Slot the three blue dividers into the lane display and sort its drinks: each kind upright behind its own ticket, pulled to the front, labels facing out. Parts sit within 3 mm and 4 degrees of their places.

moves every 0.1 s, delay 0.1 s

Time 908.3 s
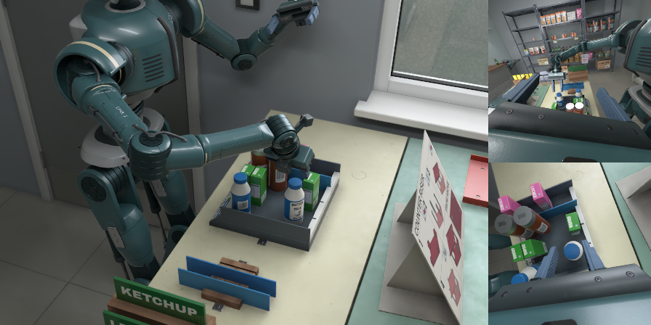C536 R527743566522587545589501454047e447688511 L526680651470507405412537531110e492732712

hold
hold
R500508500
R500515500
R499518500
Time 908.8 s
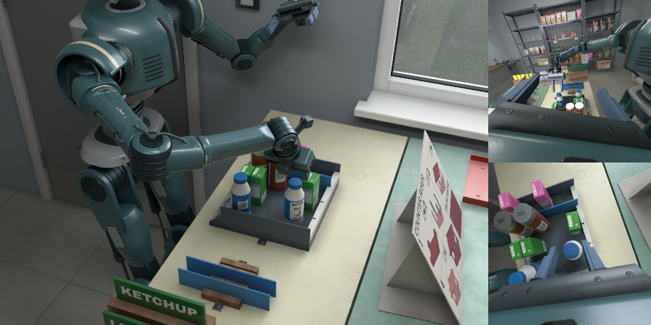C536 R527745566522587545589501455047e447689511 L526680651470507405412537531110e492732712

R500516500
R500511500
R500506501
hold
hold
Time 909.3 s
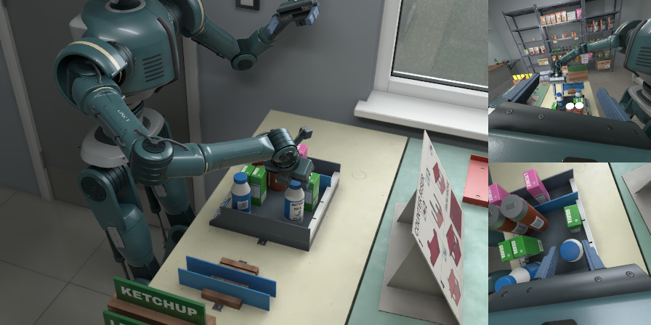C536 R527752566522587545589501455047e447692512 L526680651470507405412537531110e492732712

R500500500500499500485
hold
hold
hold
hold
